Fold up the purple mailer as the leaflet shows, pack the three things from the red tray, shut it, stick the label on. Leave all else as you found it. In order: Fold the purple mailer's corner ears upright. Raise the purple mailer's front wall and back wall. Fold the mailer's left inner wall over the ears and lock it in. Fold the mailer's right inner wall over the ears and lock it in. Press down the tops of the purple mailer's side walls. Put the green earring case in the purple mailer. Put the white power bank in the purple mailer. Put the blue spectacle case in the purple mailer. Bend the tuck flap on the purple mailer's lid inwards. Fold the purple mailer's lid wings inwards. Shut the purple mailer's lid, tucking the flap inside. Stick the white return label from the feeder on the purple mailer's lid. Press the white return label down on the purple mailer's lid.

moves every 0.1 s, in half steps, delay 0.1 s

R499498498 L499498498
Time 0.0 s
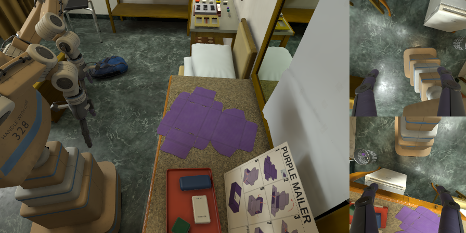C548 R419644363500600500483500598126t500426646i500574647e405564310 L398650422500600500517500402126t500575646i500426647e373567470

B502501499
B506505497
R498498499 B511510495
L499498502 B517515492
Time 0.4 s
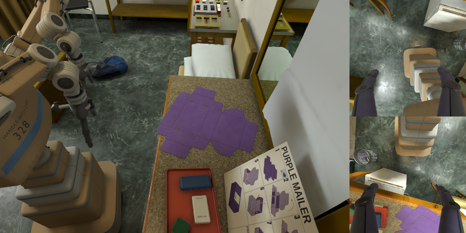C548 R420644364500600500483500599126t500426646i500574647e406564311 L399650423500600500517500401126t500575646i500426647e375567471

B523520490
B529525487
B533528485
B537532483
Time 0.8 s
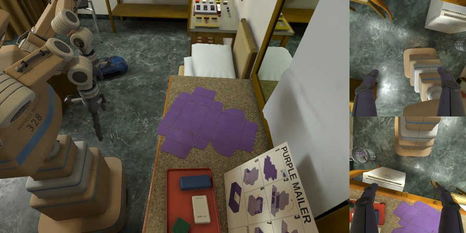C548 R431645373500600500487500599126t500426646i500574647e414564321 L412650433500600500513500401126t500575646i500426647e390567482

B541535482
B544538481
B546539480
B548541478
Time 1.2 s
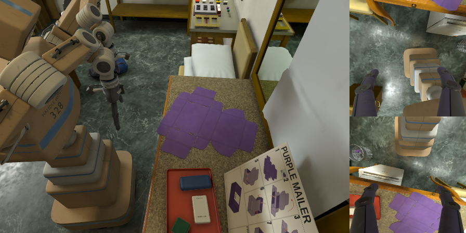C548 R446644386500600500492500600126t500426646i500574647e427564335 L431650447500600500508500400126t500575646i500426647e411567497

B549542478
B550542478
B549541478
B548541478
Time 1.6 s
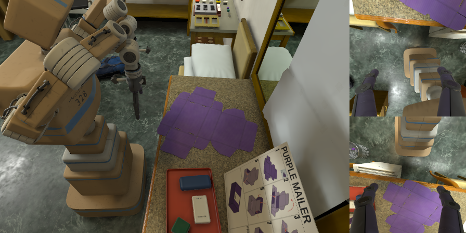C548 R465644400500600500499500600126t500426646i500574647e442564349 L454650461500600500501500400126t500575646i500426647e437567512

B545538480
B543537481
B540534483
B535530484
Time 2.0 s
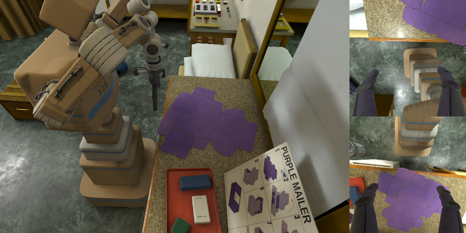C548 R482644410500600500505500600126t500426646i500574647e456564361 L474650472500600500496500400126t500575646i500426647e460567524

B531526486
B525521489
B520518491
B514513493
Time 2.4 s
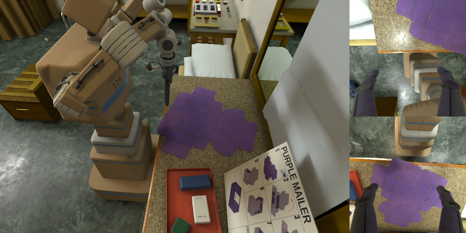C548 R492644416500600500508500600126t500426646i500574647e464564366 L486650478500600500492500400126t500575646i500426647e472567529

B508507496
hold
hold
hold
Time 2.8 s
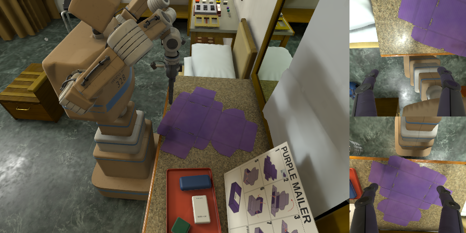C548 R494644417500600500509500600126t500426646i500574647e467564369 L489650479500600500491500400126t500575646i500426647e478567532

hold
hold
hold
hold
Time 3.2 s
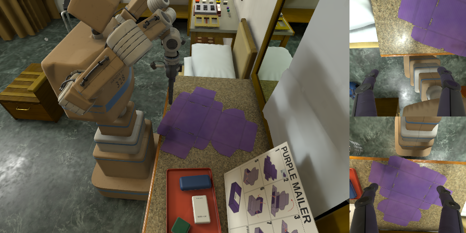C548 R495644417500600500509500600126t500426646i500574647e467564369 L489650480500600500491500400126t500575646i500426647e478567532

E499500
E487508
E463522
E440535
E434539
E450529
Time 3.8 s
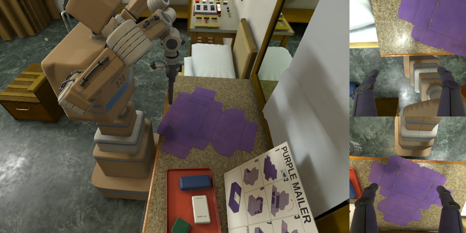C548 R495644417500600500509500600126t500426646i500574647e467564369 L489650480500600500491500400126t500575646i500426647e478567532

hold
hold
hold
hold
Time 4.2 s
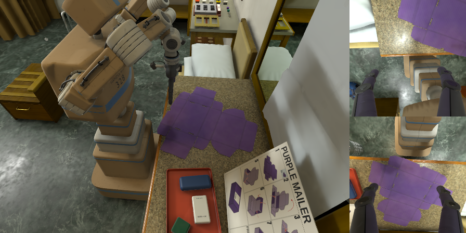C548 R495644417500600500509500600126t500426646i500574647e467564369 L489650480500600500491500400126t500575646i500426647e478567532

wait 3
Lt500504498i500496498
Lt500513492i500487493
Lt500521486i500478487
Lt500521484i500477485
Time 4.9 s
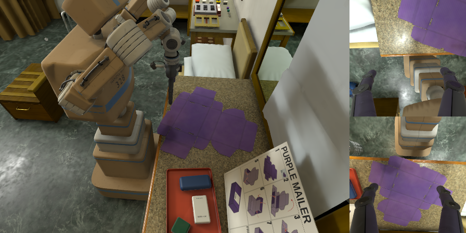C548 R495644417500600500509500600126t500426646i500574647e467564369 L489650480500600500491500400126t500587638i500414641e478567532

Lt500514488i500483488
hold
hold
hold
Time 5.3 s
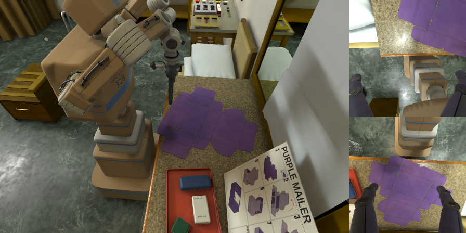C548 R495644417500600500509500600126t500426646i500574647e467564369 L489650480500600500491500400126t500601627i500398629e478567532

hold
Rt500496498i500504498
Rt500487492i500514493
Rt500479486i500522487
Rt500478483i500523484
Ri500516488
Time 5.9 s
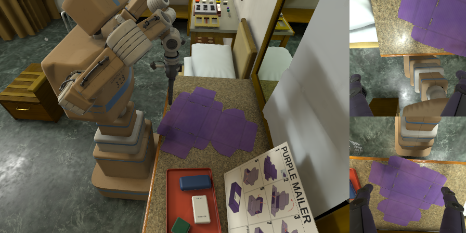C548 R495644417500600500509500600126t500409636i500590638e467564369 L489650480500600500491500400126t500601627i500398629e478567532

Ri500509493
hold
hold
R502514475503478495500t500505504i500495504 L530510490499478502500t500495504i500506503e508502485
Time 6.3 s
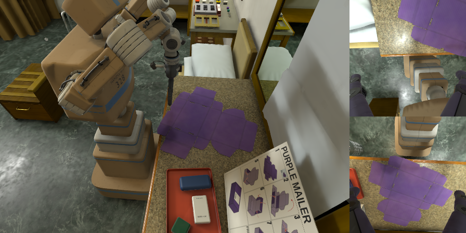C548 R495644417500600500509500600126t500399627i500602629e467564369 L489650480500600500491500400126t500601627i500398629e478567532

R505530451504454493500t500504503i500498501 L563522481496454507500t500496503i500502501e522514473
R506538438506444492500t500506504i500490507 L578528475494444510500t500494505i500510507e531526469
R506538438506444492500t500505504i500496502 L579530477496444507500t500496504i500505503
R505536441504444491500i500495502 L577530477495444505500t500496504
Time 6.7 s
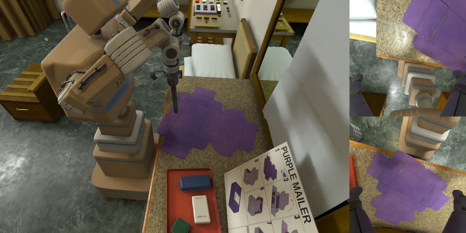C548 R496651408504600504478497597126t500404631i500596633e468567356 L502655476494600496522498402126t500596631i500404633e483571526

R507536440504444491500t500503503i500497501 L577528477495442505500t500495504i500503501
R507536442506444490500t500503503i500496503 L577528479494442508500t500495504i500503502
R507536442506444490500t500503503i500496503 L577528477494444508500t500499501i500501501
R507536442504444491500t500508504i500485507e488526439 L577530477495444505500t500487507i500518509
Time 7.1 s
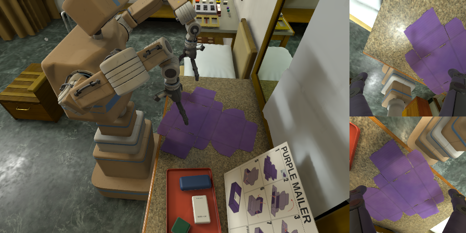C548 R498659396508599510441496580126t500409635i500591635e466572341 L518661471491599490559498420126t500590636i500409636e490580518

R507536442504444491500t500501501i500497502e485526444 L577530477495442505500t500499500i500502501
R507536440506444490500i500502499 L577530479493442506500
R506534445506446490500t500498499 L573526478495446505500i500494497
R503520466502466493500 L546514486497466503500t500502499
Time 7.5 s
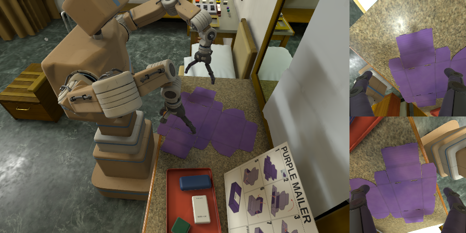C548 R500666385509598517416498554126t500411637i500586639e463577332 L533667467490598484584499446126t500587637i500414639e494587510

R499506488 L515504494
hold
hold
hold
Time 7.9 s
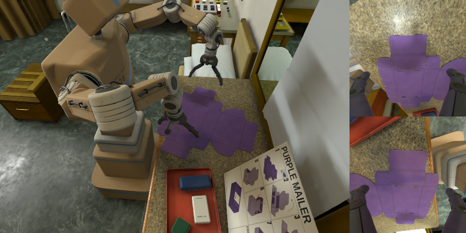C548 R500669380509598519409500541126t500411636i500589637e461579327 L539669465491598481591500459126t500589636i500411637e495591505

hold
R499496502
R499494502 L495498503
hold
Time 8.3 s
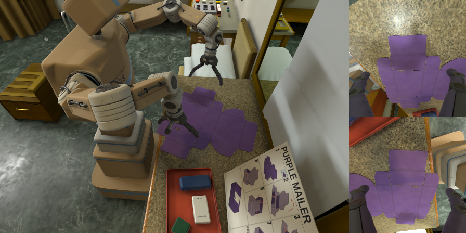C548 R501669380509598519409500541126t500411636i500589637e462579328 L539669465491598481591500459126t500589636i500411637e495591505

hold
hold
R497536503498500501500 L496542499502500499500
R497572503497500503500 L494584500504500499500
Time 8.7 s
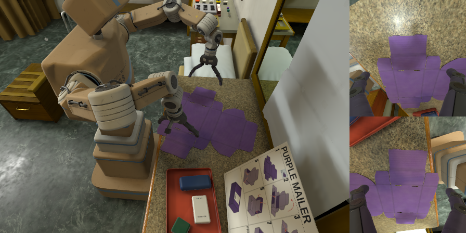C548 R501669380509598519409500541126t500411636i500589637e463580328 L539669465492598481591500459126t500589636i500411637e496592505

R499586502497500503500 L496598499506500498500
R498574501496500501500e536556509 L498580499506500498500
R496556501496500501500 L495560497
R496546501496500501500 L494548500503500497500
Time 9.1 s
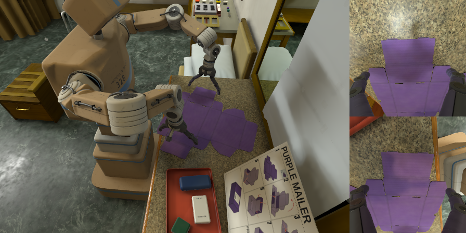C548 R501686381507598516409499541126t500411636i500589637e470591330 L539688465492599485591501459126t500589636i500411637e498603503

R499534502496500501500 L494534500
R499522504 L496522499
R499510504 L496510499
L496502501
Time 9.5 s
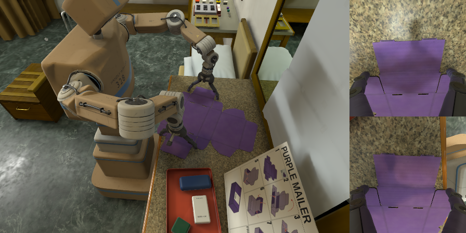C548 R501693381506599514409499541126t500411636i500589637e472594332 L538695464493599486591501459126t500589636i500411637e498606502

hold
hold
R499502504 L496496499
R503508505500498500500 L491496498500498500500t500500501
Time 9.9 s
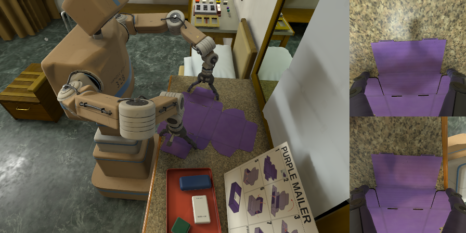C548 R501694381506599515409499541126t500411636i500589637e473595332 L538695464493599486591501459126t500590636i500411637e498606502

R516506504500490500500 L481496505500490500500
R527500501500482500500 L469498515501482502500
R531498500500478500500 L462498521501478502500
R533498499500478500500 L461498519500478500500t500499500
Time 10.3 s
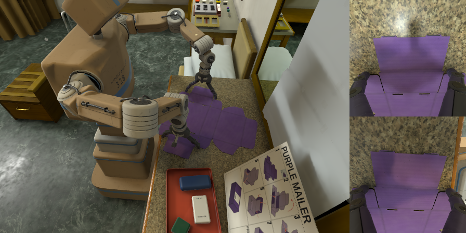C548 R506695381504599515405499531126t500411636i500589637e474596334 L533695466494599486595501469126t500590637i500411637e499605510

R533498499500478500500e512514513 L462498519500476500500
R533498499500476500500t500500501e512514515 L463498518500476500500
R533496499500476500500e514508521 L463498518500476500500
R533496499500478500500 L465496516500480500500
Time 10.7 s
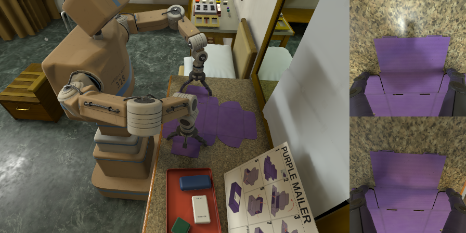C548 R512695381502599516401499517126t500410636i500589637e476597336 L527695469497599485599500483126t500590636i500411637e498606519

R519498501 L476496511499488502500
R506498500499496498500t500501500
hold
hold
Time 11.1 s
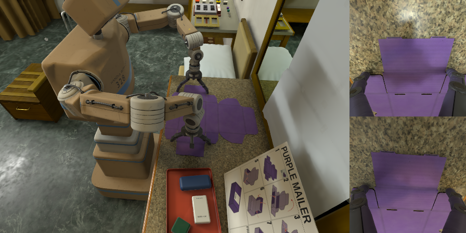C548 R516695381501599516400499509126t500411637i500589637e478597339 L523695470498599484600501491126t500589637i500411637e497606524

L498498501
hold
R496498499
hold
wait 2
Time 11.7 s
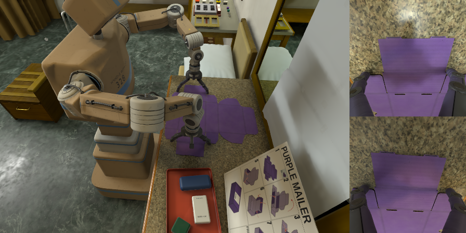C548 R516695381501599516400499509126t500411637i500589637e478597339 L523695470497599484600501491126t500589637i500411637e497606524

R498486499500502500500 L512486505500502500500
R499480496500506500500 L525480508500506500500
R499496498 L520496505
R499518502 L504518499
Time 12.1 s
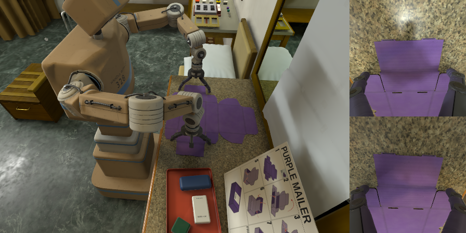C548 R516693380501599516401500512126t500411637i500589637e477596338 L527693471497599484599501488126t500589637i500411637e497605523

R499518502 L498518499
L498506501
hold
L498502501
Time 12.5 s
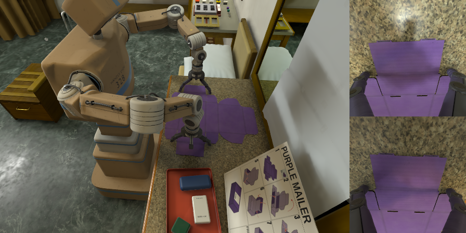C548 R516696381502599516401500512126t500410636i500589637e478598339 L527696471498599484599500488126t500590636i500411637e498607522

R499500502
R498502507 L497502495
R499502513 L495502489
R500502516501500502500i500499501 L496502485
R498500517 L496500485t500498502i500502501
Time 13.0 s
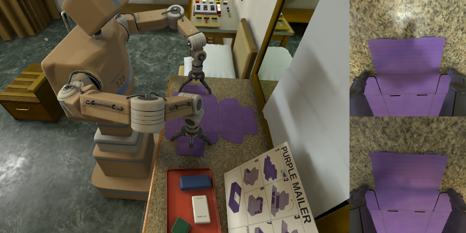C548 R516696382502599515401500512126t500409636i500591636e478598340 L527696470498599485599500488126t500591635i500410636e498607521

R497496513t500503502i500495503 L494496487t500497502
R499492513i500494503 L495492489
R499488513508500500500 L495488489492500502500
R499482513514500498500t500504502 L494484487486500502500t500496502i500503502
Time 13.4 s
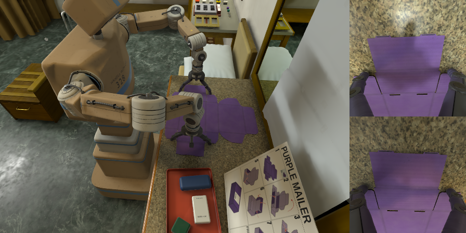C548 R516695382501599517401499512126t500410636i500589637e478598339 L527695470497599484599501488126t500591636i500410636e498606521

R500480515524500498500 L494480485476502502500i500504502
R500478515532502496500 L494478485466500505500
R500478515538506494500 L494478487462496506500t500501500
R500476515538506494500 L496478486462494504500t500502499i500505503
